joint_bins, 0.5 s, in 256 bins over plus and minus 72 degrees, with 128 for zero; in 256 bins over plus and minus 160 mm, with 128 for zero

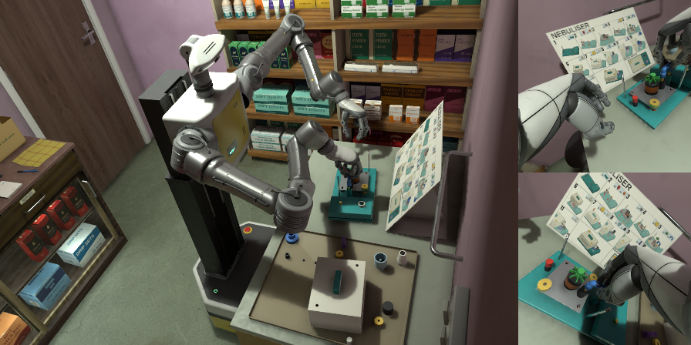R joints 73 29 -82 127 33 -96 102, 525 58 111, 5 1 -100, 99 15 5, 7, tips 17 39 134, 26 62 136, 7 63 134, -11 47 60. L joints 31 97 -64 138 22 -23 89, 487 293 108, 3 -37 -93, -98 18 -11, 32, tips 15 -27 134, 26 -75 135, 7 -75 135, -11 -44 71. Torso joints 661. Base. Camera 832 -1061 1168, -39 65 -65, 91 37 -18

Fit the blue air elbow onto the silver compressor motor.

125 129 127 129 123 130 130 0 128 128 128 128 128 128 128 128 128 128 128 128 128 128 128 128 128 128 128 78 128 128 128 128 128 128 128 128 128 128 128 128 128 128 128 128
